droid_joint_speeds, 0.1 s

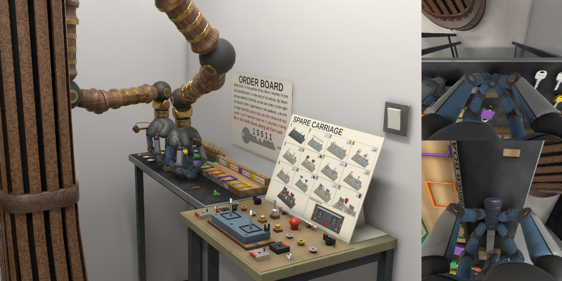R joints -6 48 -101 69 47 -67 -50, 477 209 26, 6 1 -100, -74 67 -4, 36, tips 0 -30 176, 26 7 176, 4 25 176, -24 -7 175. L joints 7 -10 9 102 2 -91 -61, 443 356 35, 1 0 -100, -70 71 -1, 10, tips 0 10 179, 12 -1 179, 0 -20 179, -21 1 179. Torso joints 679. Base. Camera -355 -1538 598, 46 86 -23, 88 -47 0

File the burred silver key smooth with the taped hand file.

[-0.35, 0.02, 0.21, -0.33, 0.09, 0.05, -0.06, 0.89, 0.000, 0.000, 0.000, 0.000, 0.000, 0.000, 0.000, 0.000, 0.000, 0.000, 0.000, 0.000, 0.00, 0.00, 0.00, 0.00, 0.00, 0.00, -0.01, 1.00, 0.000, 0.000, 0.000, 0.000, 0.000, 0.000, 0.000, 0.000, 0.000, 0.000, 0.000, 0.000, 0.000, 0.000, 0.000, 0.00]
